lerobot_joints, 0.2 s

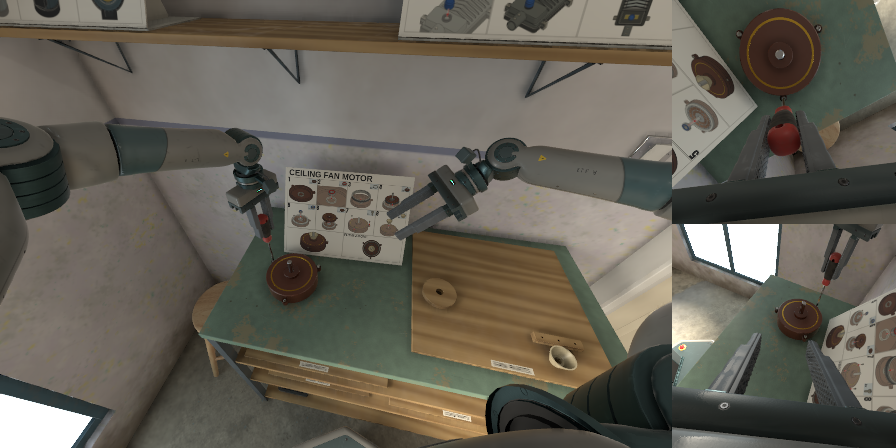R joints 86 80 -95 114 -48 51 -66, 512 -298 1150, 13 77 -62, 99 -17 0, 60. L joints 98 9 -116 73 -74 70 98, 692 21 1050, -1 0 -100, -63 77 1, 33. Torso joints 859. Base. Camera 135 -27 1587, 68 -21 -70, -29 -96 0
{"right_j1.pos": 85.6, "right_j2.pos": 79.7, "right_j3.pos": -94.7, "right_j4.pos": 113.5, "right_j5.pos": -48.1, "right_j6.pos": 51.2, "right_j7.pos": -66.1, "right_grip.pos": 47, "left_j1.pos": 98.2, "left_j2.pos": 9.1, "left_j3.pos": -115.8, "left_j4.pos": 72.5, "left_j5.pos": -73.9, "left_j6.pos": 69.7, "left_j7.pos": 97.8, "left_grip.pos": 26, "t1.pos": 858.6, "forward.pos": 0.0, "left.pos": 0.0, "turn_left.pos": 0.0}

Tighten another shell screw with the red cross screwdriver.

{"right_j1.pos": 85.5, "right_j2.pos": 79.7, "right_j3.pos": -94.8, "right_j4.pos": 113.5, "right_j5.pos": -48.1, "right_j6.pos": 51.1, "right_j7.pos": -66.3, "right_grip.pos": 47, "left_j1.pos": 100.0, "left_j2.pos": 8.0, "left_j3.pos": -119.7, "left_j4.pos": 72.2, "left_j5.pos": -70.2, "left_j6.pos": 66.9, "left_j7.pos": 129.6, "left_grip.pos": 18, "t1.pos": 859.6, "forward.pos": 0.1, "left.pos": -0.1, "turn_left.pos": 0.0}
